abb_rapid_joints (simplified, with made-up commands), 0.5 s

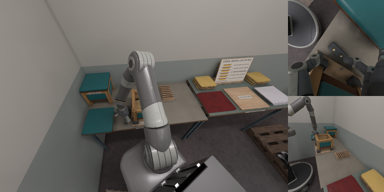R joints 19 48 24 120 -62 24 34, 516 26 94, 5 1 -100, 98 19 5, 58, tips 0 -51 176, 30 125 157, 0 30 161, -30 125 157. Torso joints 863. Base. Head -32 49. Camera 7 116 969, 56 -34 -75, -52 -85 0
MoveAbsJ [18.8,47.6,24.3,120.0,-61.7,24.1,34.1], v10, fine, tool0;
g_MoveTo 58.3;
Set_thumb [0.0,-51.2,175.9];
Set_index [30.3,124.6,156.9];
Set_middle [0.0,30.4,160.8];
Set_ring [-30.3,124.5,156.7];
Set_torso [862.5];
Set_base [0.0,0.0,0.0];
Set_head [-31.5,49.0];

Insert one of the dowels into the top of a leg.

MoveAbsJ [14.1,50.9,18.5,118.9,-64.5,18.3,40.6], v80, fine, tool0;
g_MoveTo 28.1;
Set_thumb [0.0,-29.9,157.6];
Set_index [30.3,124.8,156.7];
Set_middle [0.0,20.6,160.0];
Set_ring [-30.3,123.9,156.8];
Set_head [-31.3,49.0];
